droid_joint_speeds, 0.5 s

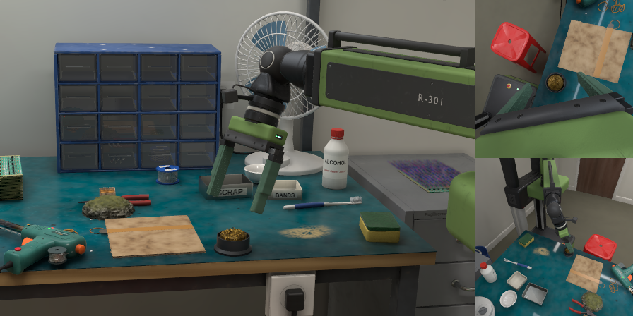R joints 59 7 22 -90 -90, 403 -406 101, 33 19 -93, 51 -86 1, 110. Torso joints 588. Camera 672 928 541, -19 -95 -26, -98 19 3

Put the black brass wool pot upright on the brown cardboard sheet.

[0.02, 0.000, 0.04, -0.01, -0.01, 0.00, -0.056]
